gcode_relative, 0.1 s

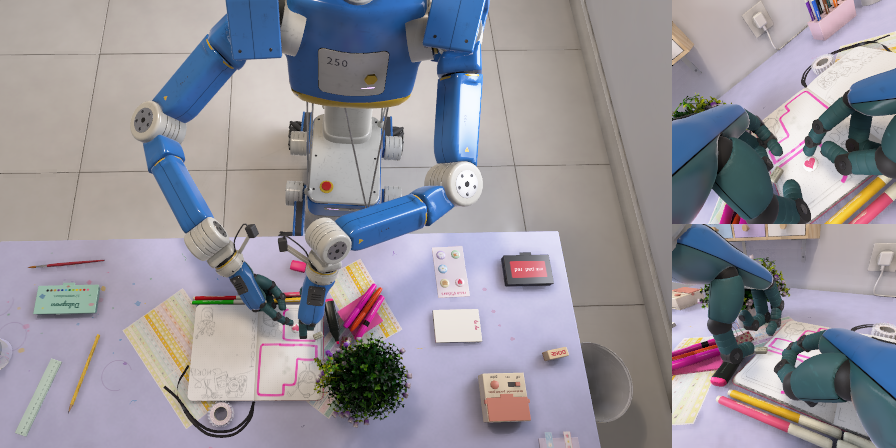R 618 -130 37, -10 66 -74, 99 16 1, 0, tips 33 78 95, 28 109 122, 6 40 64. L 660 -80 59, 0 -16 -99, -100 0 0, 20, tips 17 -23 106, 17 -71 107, 6 -43 74. Base. Camera 907 -18 1210, -37 0 -93, -5 100 2

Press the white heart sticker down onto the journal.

T1 G91 G1 X-5.4 Y-8.9 Z9.4
T2 G91 G1 X-12.4 Y7.8 Z6.4 A-3.9 B0.1 C-0.6 S19.3
